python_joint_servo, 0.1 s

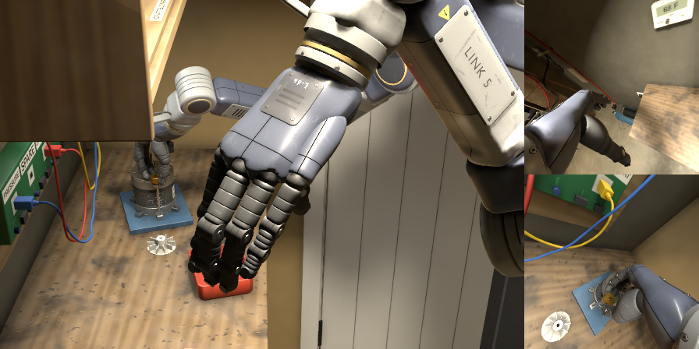R joints 73 50 -63 95 13 -99 64, 452 -503 977, 1 0 -100, 32 -95 0, 22, tips 15 29 125, 24 66 126, 6 65 125, -9 41 66, -21 39 60. L joints 23 104 -28 51 33 -109 27, 626 279 1353, 4 -8 -100, -93 -36 -1, 96, tips 15 12 123, 21 -106 124, 4 -106 125, -13 -107 122, -28 -104 102. Torso joints 632. Base. Camera 850 722 1678, -40 -78 -48, -89 46 0
right.servo_j([1.277, 0.874, -1.105, 1.662, 0.220, -1.732, 1.119])
right.gripper.move(0.022)
right.move_thumb(0.015, 0.029, 0.125)
right.move_index(0.024, 0.066, 0.126)
right.move_middle(0.006, 0.065, 0.125)
right.move_ring(-0.009, 0.041, 0.066)
right.move_little(-0.021, 0.039, 0.060)
left.servo_j([0.394, 1.812, -0.497, 0.885, 0.577, -1.910, 0.478])
left.gripper.move(0.096)
left.move_thumb(0.015, 0.012, 0.123)
left.move_index(0.021, -0.106, 0.124)
left.move_middle(0.004, -0.106, 0.125)
left.move_ring(-0.013, -0.107, 0.122)
left.move_little(-0.028, -0.104, 0.102)
torso.move(0.632)
base.move(0.000, 0.000, 0.000)

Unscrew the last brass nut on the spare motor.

right.servo_j([1.151, 0.904, -1.065, 1.563, 0.147, -1.893, 1.358])
right.gripper.move(0.016)
right.move_thumb(0.015, 0.029, 0.124)
right.move_index(0.024, 0.060, 0.126)
right.move_middle(0.006, 0.060, 0.125)
right.move_ring(-0.010, 0.041, 0.066)
left.servo_j([0.395, 1.810, -0.497, 0.890, 0.577, -1.912, 0.479])
